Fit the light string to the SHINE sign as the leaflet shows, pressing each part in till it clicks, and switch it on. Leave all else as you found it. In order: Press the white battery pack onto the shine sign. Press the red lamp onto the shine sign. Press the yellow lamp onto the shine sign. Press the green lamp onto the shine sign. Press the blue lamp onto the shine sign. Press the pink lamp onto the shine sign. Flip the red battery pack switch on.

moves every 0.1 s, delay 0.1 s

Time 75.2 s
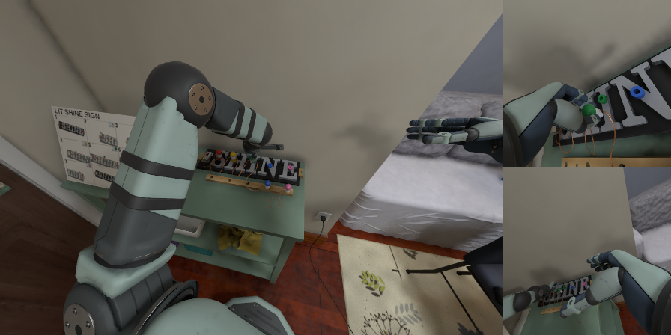C546 R573539313415530542550525583081t513490603i518589604m503590605r489590602e612540204 L499615381500600499521499402010t513472604i520450605m505449605r492466549e473525310

L502500514
L501501507
L500501503r500499499
L499501500
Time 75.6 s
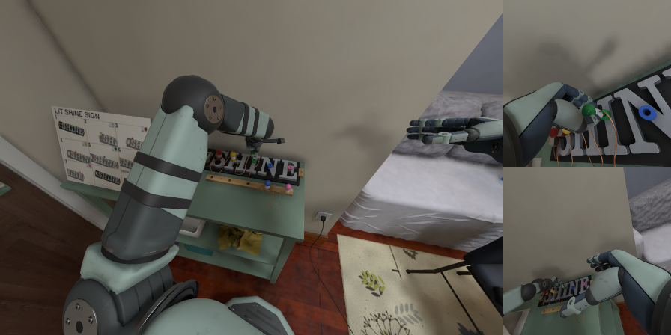C546 R573539313415530542550525583081t513490603i518589604m503590605r489590602e612540204 L500616387500600500521500402010t513472604i520450605m505449605r492465548e474528312

L499501499
hold
L499500499
hold
hold
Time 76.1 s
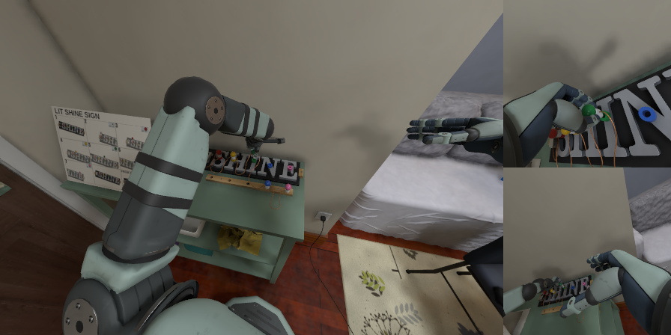C546 R573539313415530542550525583081t513490603i518589604m503590605r489590602e612540204 L500616387500600500521500402010t513472604i520450605m505450605r492464547e474528312

hold
L498501500
L498503501
L497504501501499501500
L498504500
L499504499
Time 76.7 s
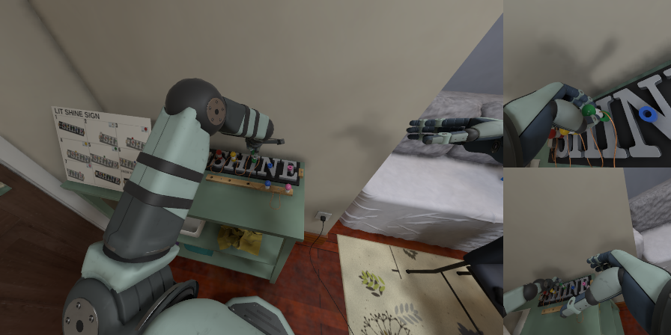C546 R573539313415530542550525583081t513490603i518589604m503590605r489590602e612540204 L500617387500600500522500402010t513472604i520450605m505450605r492464547e475529313

L499505499
L498506499
L498506499
L499506499
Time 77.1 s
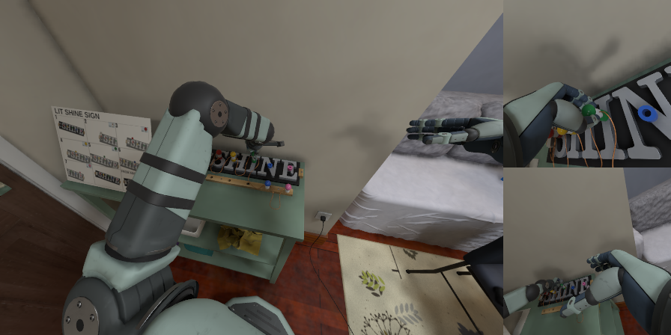C546 R573539313415530542550525583081t513490603i518589604m503590605r489590602e612540204 L499620387499600501522501403010t513472604i520450605m505450605r492464547e475531314

L499507499
L499509499
L499510499
L499511498
